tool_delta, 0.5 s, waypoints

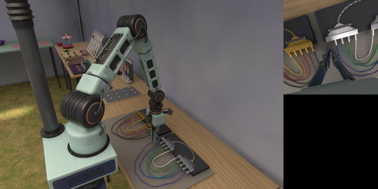R 63 744 866, -1 100 0, 46 0 -89, 8. Base. Camera 791, -1 47 88, 100 1 0

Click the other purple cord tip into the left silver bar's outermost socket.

R526504503500501500492 B500500500
